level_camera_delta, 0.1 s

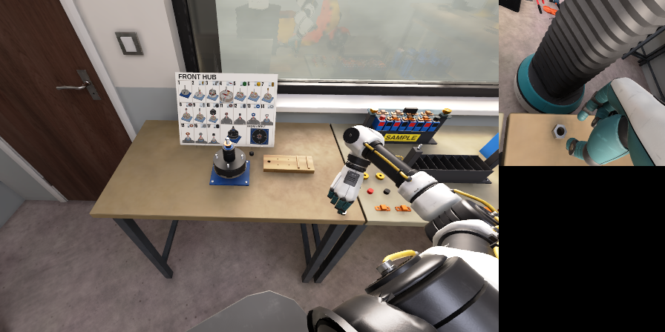R 306 613 395, 1 100 1, -52 1 -85, 15, tips 15 25 125, 15 68 125, 7 44 74, -10 40 66, -22 39 60. Base. Head -27 46. Camera 653, 0 73 69, 100 0 0

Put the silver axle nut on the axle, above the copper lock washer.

R501501500500507500499t500500500i501500500l500500500 B500500500
